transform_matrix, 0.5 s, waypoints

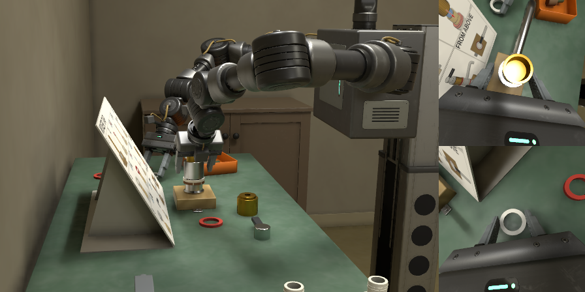R 634 -105 845, 33 52 -79, 85 -53 0, 53. L 520 111 916, 10 -61 -79, -99 -16 0, 72. Base. Camera 591 1472 1281, -10 -97 -22, -100 10 1
right matrix: 0.414 0.850 0.326 0.634 0.670 -0.527 0.523 -0.105 0.616 0.002 -0.788 0.845; gripper: 0.053
left matrix: 0.122 -0.988 0.099 0.520 -0.780 -0.157 -0.606 0.111 0.614 -0.003 -0.789 0.916; gripper: 0.072
base: 0.000 0.000 0.000

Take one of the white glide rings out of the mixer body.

right matrix: 0.412 0.849 0.331 0.634 0.670 -0.528 0.521 -0.104 0.617 0.007 -0.787 0.836; gripper: 0.072
left matrix: 0.121 -0.988 0.099 0.519 -0.780 -0.156 -0.606 0.111 0.614 -0.003 -0.789 0.916; gripper: 0.032
